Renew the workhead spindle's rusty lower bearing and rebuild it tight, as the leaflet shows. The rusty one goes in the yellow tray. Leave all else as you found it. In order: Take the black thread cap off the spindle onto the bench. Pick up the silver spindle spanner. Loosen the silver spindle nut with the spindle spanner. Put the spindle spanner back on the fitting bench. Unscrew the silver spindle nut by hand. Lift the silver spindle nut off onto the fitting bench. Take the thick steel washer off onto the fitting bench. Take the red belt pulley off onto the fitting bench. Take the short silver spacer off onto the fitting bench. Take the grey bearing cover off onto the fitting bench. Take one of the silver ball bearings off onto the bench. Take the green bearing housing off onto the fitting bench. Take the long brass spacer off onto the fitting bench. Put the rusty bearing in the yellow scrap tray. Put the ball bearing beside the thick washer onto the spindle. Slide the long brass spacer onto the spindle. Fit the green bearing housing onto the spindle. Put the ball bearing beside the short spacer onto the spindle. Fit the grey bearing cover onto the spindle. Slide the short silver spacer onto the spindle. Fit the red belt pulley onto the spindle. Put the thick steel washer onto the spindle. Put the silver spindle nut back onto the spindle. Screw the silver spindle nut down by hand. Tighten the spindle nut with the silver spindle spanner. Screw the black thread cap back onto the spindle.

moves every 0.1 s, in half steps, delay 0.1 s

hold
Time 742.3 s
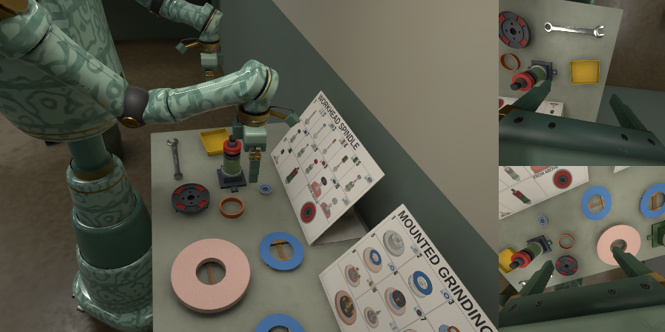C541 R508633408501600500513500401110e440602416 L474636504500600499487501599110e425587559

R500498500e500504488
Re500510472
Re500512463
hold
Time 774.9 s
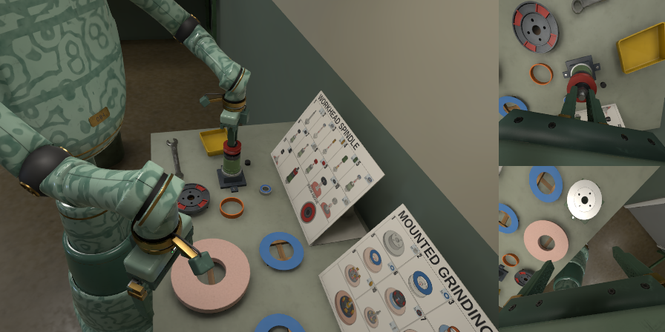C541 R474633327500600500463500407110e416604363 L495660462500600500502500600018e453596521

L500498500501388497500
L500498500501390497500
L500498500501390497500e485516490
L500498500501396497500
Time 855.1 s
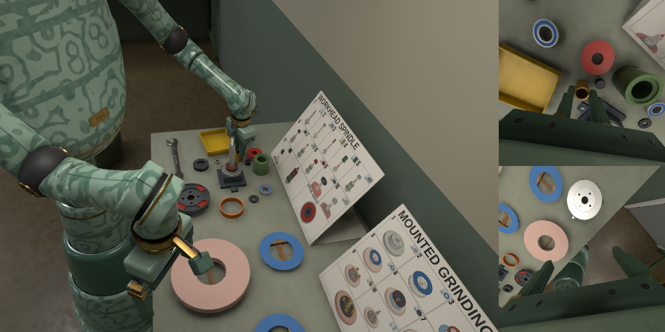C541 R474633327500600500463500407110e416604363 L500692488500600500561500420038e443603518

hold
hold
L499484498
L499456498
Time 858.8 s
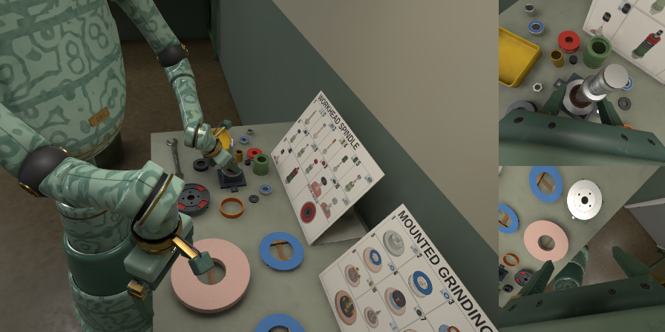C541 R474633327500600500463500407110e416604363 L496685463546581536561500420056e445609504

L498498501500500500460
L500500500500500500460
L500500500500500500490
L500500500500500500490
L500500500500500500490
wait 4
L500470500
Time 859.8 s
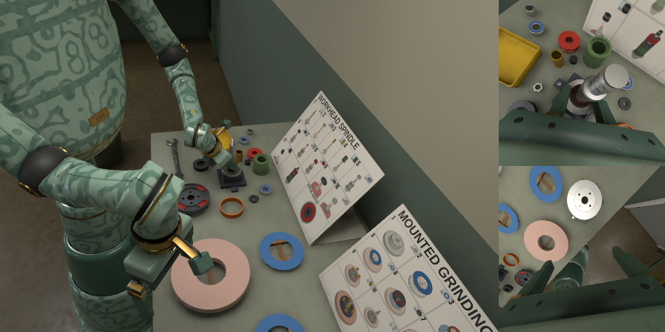C541 R474633327501600500463500407110e416604363 L496685463546581536561500420041e445609504

L500440500
L501424502e501490525
L500416500e500490523
L500412500502500499500
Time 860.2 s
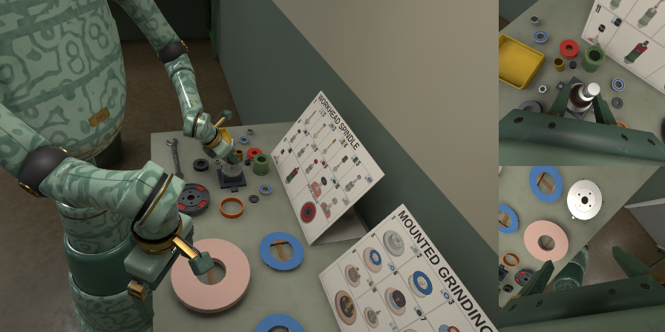C541 R474633327500600500463500407110e416604363 L496672463546581535560500420041e444607510

L500412500
L500412500
L500414504
L492428523
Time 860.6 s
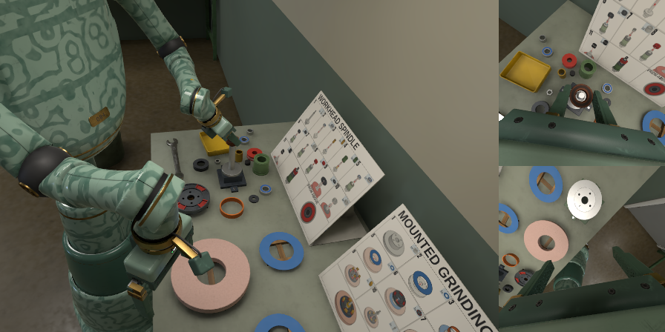C541 R474633327500600500463500407110e416604363 L496653463547581535560500420041e442608511

L484446548
L473472578
L465494599
L463512604
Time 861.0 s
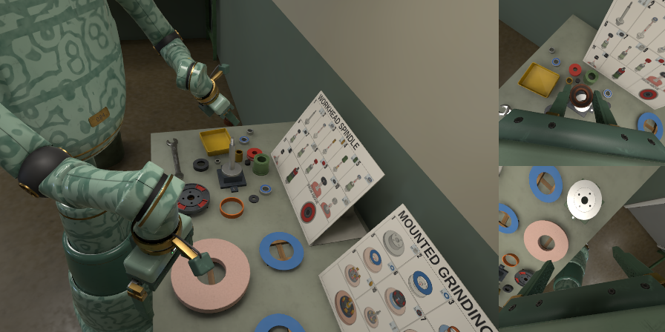C541 R474633327500600500463500407110e416604363 L492644476547581535560500420041e437600527

L464526602
L466546593
L470564580
L475582565
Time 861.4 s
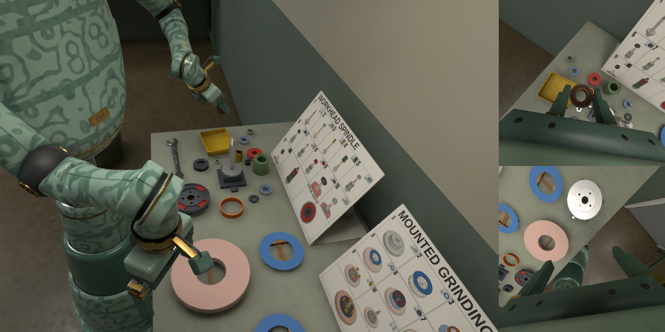C541 R474633327501600500463500407110e416604363 L485652498547581536561500420041e435583544

L481594550
L486602536
L490606522
L493598511
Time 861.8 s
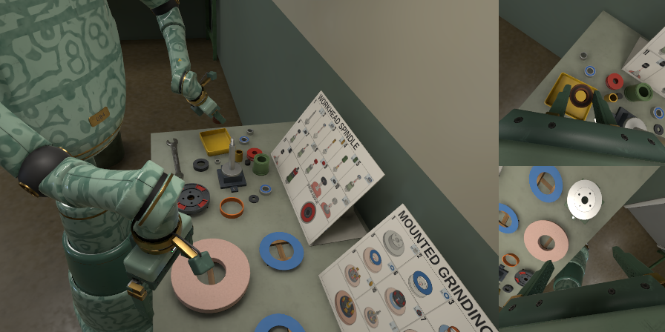C541 R474633327501600500463500407110e416604363 L481674508547581536561501421041e432588541

L495588503
L497572499
L501554497
L499538498
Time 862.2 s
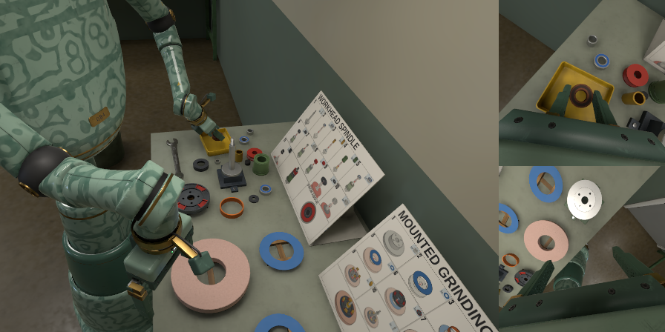C541 R474633327501600500463500407110e416604363 L480692510547581536561501420041e430596534

L499526498
L499512498
L499502498
hold
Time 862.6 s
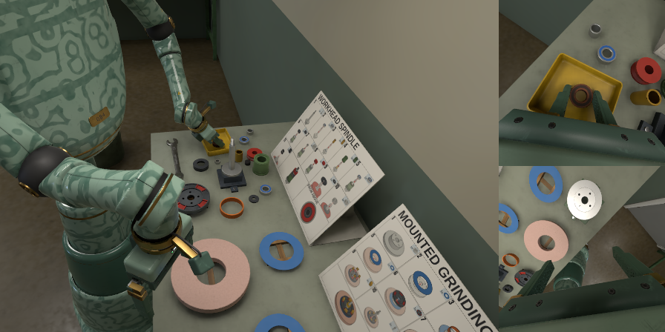C541 R474633327500600500463500407110e416604363 L481697509547581536560500420041e430598531

hold
L500502500
L500504500
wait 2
L500506500498500501510
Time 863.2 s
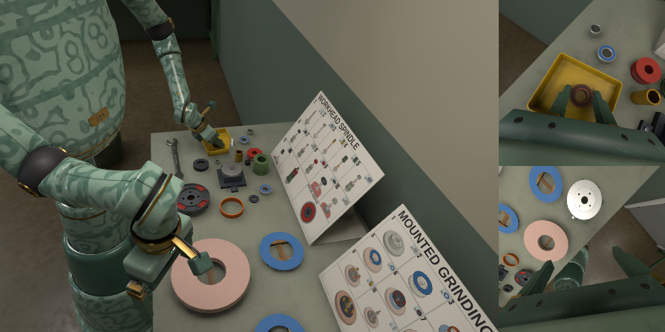C541 R474633327501600500463500407110e416604363 L481697509547580536560500420041e430598531

L500506500498500501509
hold
hold
L500494500
L500470500
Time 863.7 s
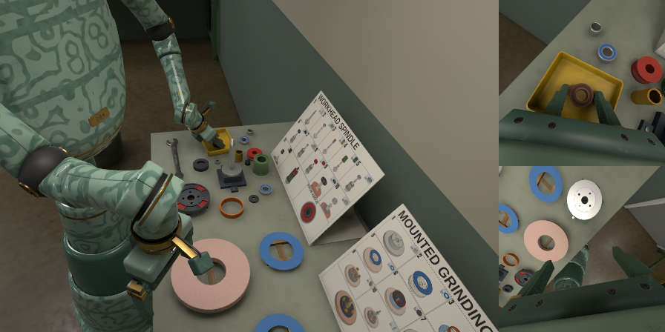C541 R474633327501600500463500407110e416604363 L480698509547581535560500420050e430598532

L500440500
L501412497
L504392495500500500506
L508386491
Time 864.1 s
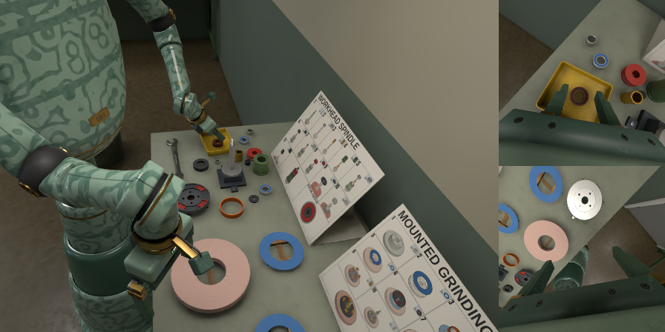C541 R474633327500600500463500407110e416604363 L481682509547581535560500420050e431588541

L516390479e525452527
L535416457
L554446434
L564474419
